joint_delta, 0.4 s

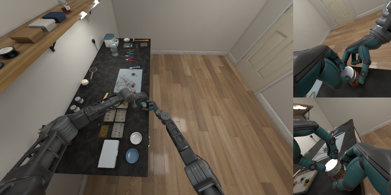R joints 32 -1 -43 44 107 -18 -18, 622 126 27, 0 91 -42, 100 1 2, 41, tips 16 13 125, 24 69 126, 7 69 126, -10 43 56. L joints 48 37 -63 82 57 -46 0, 620 141 75, 3 -1 -100, -77 63 -3, 22, tips 23 -30 123, 20 -69 125, 4 -65 125, -12 -64 122. Torso joints 459. Base. Head 13 57. Camera 230 17 771, 54 13 -83, 23 -97 0

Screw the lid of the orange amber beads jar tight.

R499506492508496500512485t503546485i497477492m499478491r500500500 L489496490492496508493485t497471488i501519494m501509496r500500500 T499 B500500500
